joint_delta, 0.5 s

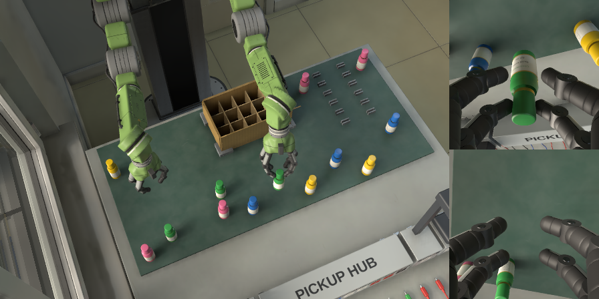R joints 11 18 35 52 132 131 16, 586 -292 155, 0 0 -100, -26 96 0, 31, tips 19 -23 146, 18 23 147, -18 23 146, -18 -24 147. L joints -8 35 21 43 156 94 51, 725 85 176, 34 -12 -93, 33 94 0, 30, tips 18 23 146, 18 -23 146, -18 -17 147, -18 18 148. Torso joints 817. Base. Camera 1333 -285 1647, -45 15 -88, 39 92 -4

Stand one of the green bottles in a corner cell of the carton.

R500500500500500500500501t500500500i500500499m500500500r500500499 L483404617577500652254499t500500500i500501500m500511496r500490497
